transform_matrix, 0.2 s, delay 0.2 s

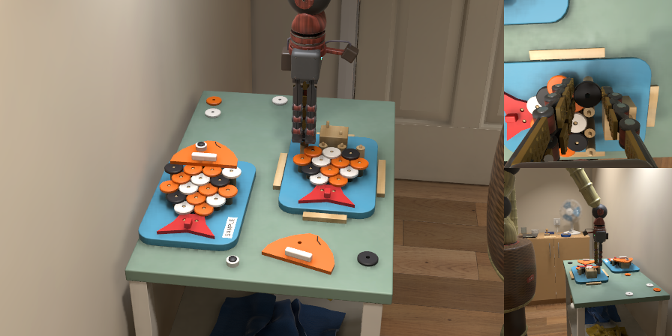R 532 200 870, 0 1 -100, 50 -87 0, 34. Base. Camera -243 1334 1669, 52 -65 -55, -79 -62 -2
matrix: 0.869 0.496 0.004 0.532 0.496 -0.869 0.006 0.200 0.006 -0.004 -1.000 0.870; gripper: 0.034
base: 0.000 0.000 0.000

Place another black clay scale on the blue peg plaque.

matrix: 0.869 0.496 0.004 0.532 0.496 -0.869 0.007 0.200 0.007 -0.004 -1.000 0.857; gripper: 0.028
